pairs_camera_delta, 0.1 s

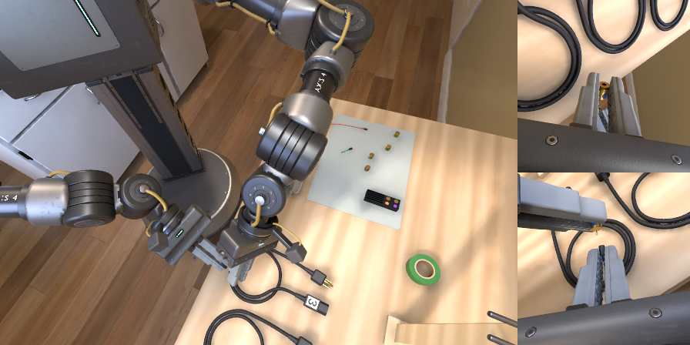R -79 184 542, 72 66 21, -65 75 -13, 5. L -42 202 515, -28 85 44, -72 12 -69, 11. Camera 636, -8 -50 -86

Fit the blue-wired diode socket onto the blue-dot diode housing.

R: position x=+2 y=+2 z=-2 rotation rx=+0.1 ry=+0.1 rz=+0.0 grip=-5 | L: position x=+0 y=+0 z=+0 grip=-11
